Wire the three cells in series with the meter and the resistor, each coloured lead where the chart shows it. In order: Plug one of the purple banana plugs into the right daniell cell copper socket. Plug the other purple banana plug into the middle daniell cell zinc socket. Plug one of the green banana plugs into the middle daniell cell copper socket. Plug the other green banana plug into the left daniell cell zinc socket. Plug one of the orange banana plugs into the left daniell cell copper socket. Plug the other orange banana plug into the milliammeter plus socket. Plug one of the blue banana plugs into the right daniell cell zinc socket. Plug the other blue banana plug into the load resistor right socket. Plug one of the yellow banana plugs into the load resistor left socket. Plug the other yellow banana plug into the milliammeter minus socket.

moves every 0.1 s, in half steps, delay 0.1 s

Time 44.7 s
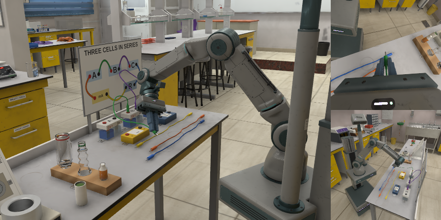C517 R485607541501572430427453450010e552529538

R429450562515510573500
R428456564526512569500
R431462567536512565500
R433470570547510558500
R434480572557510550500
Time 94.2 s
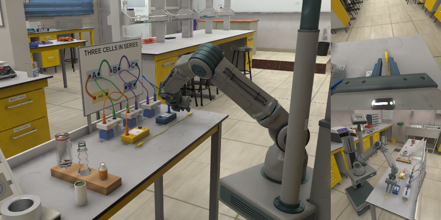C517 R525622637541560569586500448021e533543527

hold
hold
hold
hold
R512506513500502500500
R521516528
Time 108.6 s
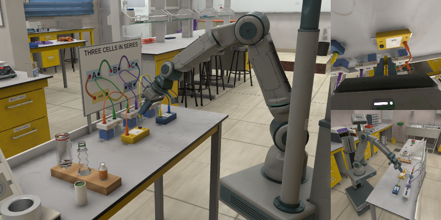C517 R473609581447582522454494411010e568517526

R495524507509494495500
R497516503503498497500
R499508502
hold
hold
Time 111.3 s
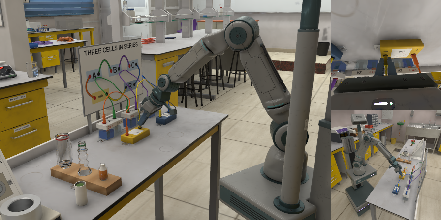C517 R472619582449582525456500410010e563520529

hold
R502498501500500500511
hold
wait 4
R501496498
R509482495
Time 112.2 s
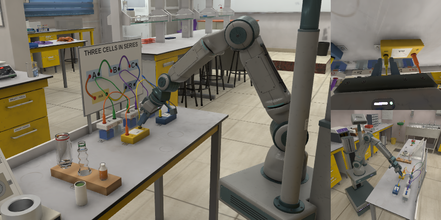C517 R472619582449582525456500410021e563520529

R519466491500500500505
R531450487502500501500
R540440482501500503521
R551434476503500508500
R558434474504500510514
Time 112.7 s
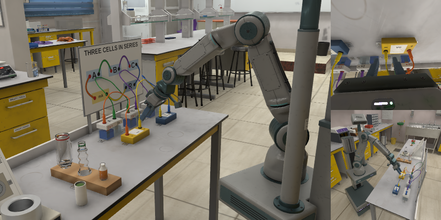C517 R479608579447581525456500410042e577514523

R556442473504500510500
R548452477505500509510
R541462480505500509500
R535466484503500508504
R526474489502500505500
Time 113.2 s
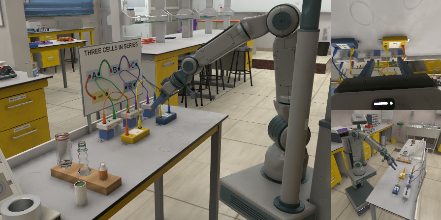C517 R492594572440575529456500410070e599510522

R516482492
R509492495502500501500
hold
hold
hold
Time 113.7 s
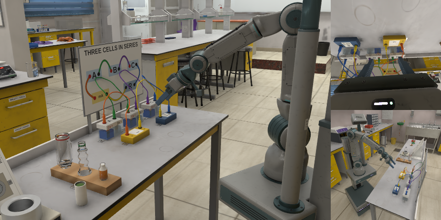C517 R495591571439573530456500410070e604509522

hold
hold
hold
hold
hold
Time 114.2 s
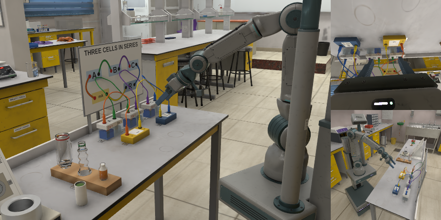C517 R495591571439573530456500410070e604509522

hold
hold
hold
hold
hold
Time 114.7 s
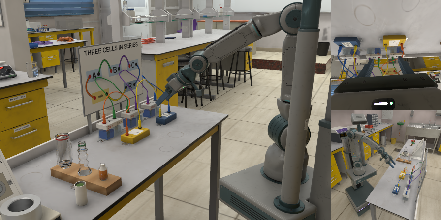C517 R495591571439573530456500410070e604509522

done
